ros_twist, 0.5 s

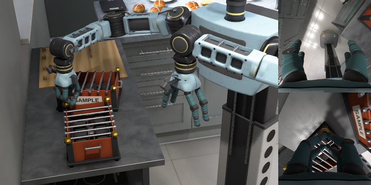R 491 -405 133, 1 -2 -100, -96 -28 0, 0, tips 19 -1 129, 19 11 131, -19 6 131, -19 -6 130. L 397 111 296, 0 0 -100, 0 -100 0, 112, tips 19 66 131, 19 -66 131, -19 -66 131, -19 66 131. Base. Camera 1124 804 960, -54 -67 -51, -76 65 -4

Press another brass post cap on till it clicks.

right_twist: {linear: {x: 0.053, y: 0.089, z: 0.045}, angular: {x: 0.00, y: 0.00, z: 0.00}}
right_gripper: {position: 0.000}
right_thumb: {thumb_x: 0.000, thumb_y: 0.008, thumb_z: -0.005}
right_index: {index_x: 0.000, index_y: -0.013, index_z: -0.007}
right_middle: {middle_x: 0.000, middle_y: -0.013, middle_z: -0.007}
right_ring: {ring_x: 0.000, ring_y: 0.011, ring_z: -0.007}
left_twist: {linear: {x: -0.001, y: -0.003, z: 0.000}, angular: {x: 0.00, y: 0.00, z: 0.00}}
left_gripper: {position: 0.112}
left_thumb: {thumb_x: 0.000, thumb_y: 0.000, thumb_z: 0.000}
left_index: {index_x: 0.000, index_y: 0.000, index_z: 0.000}
left_middle: {middle_x: 0.000, middle_y: 0.000, middle_z: 0.000}
left_ring: {ring_x: 0.000, ring_y: 0.000, ring_z: 0.000}
cmd_vel: {linear: {x: 0.000, y: 0.000}, angular: {z: 0.000}}
